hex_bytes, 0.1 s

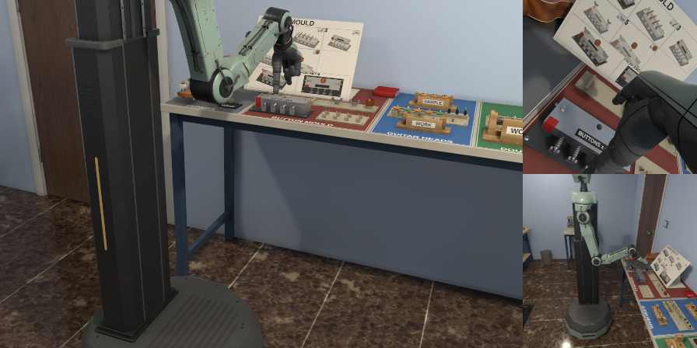R 83 465 1850, 1 100 -1, 38 0 93, 81, tips 20 -13 148, 20 123 149, 7 52 92, -13 48 79. Base. Camera 555, 1 40 92, 100 -2 0

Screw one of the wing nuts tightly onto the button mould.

7D282380180080080060880283F8067FB7CC808800800800800800800800800800
